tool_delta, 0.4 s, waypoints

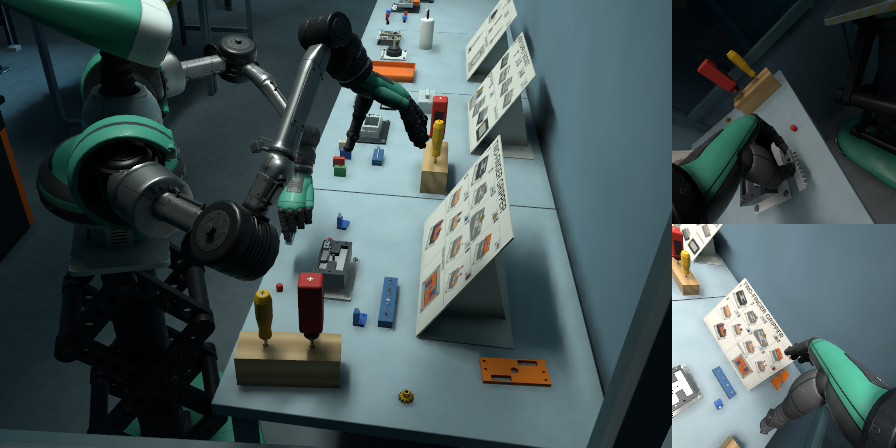R 80 463 950, 0 100 0, 96 0 28, 96, tips 15 -12 123, 21 106 124, 4 106 125, -13 107 122, -28 104 102. L -101 795 1158, 0 100 -1, 13 1 99, 8, tips 15 -30 124, 15 -64 125, 7 -44 64, -9 -41 57, -20 -39 54. Base. Camera 883, 0 55 83, 100 0 0

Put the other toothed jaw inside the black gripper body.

R500500501500500501500 L438463463500499499492t501486496i502515496m500500500r500500499l501500500 B500500500
